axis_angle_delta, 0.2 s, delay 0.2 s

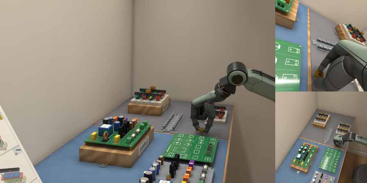R 575 84 883, 0 0 -100, 89 -45 0, 9, tips 19 35 148, 21 75 150, 8 53 85, -13 49 75. Base. Camera 398 1484 1320, 30 -93 -21, -95 -31 2

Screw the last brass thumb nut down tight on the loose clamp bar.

position: 0.0 -4.7 5.8; rotation: 0.00 -0.01 1.00 9.8; gripper: 0.0; thumb: 0.2 1.6 -0.4; index: 0.2 -1.5 -0.5; middle: 0.0 0.0 -0.5; ring: 0.0 0.1 -0.4
base: 0.0 0.0 0.0
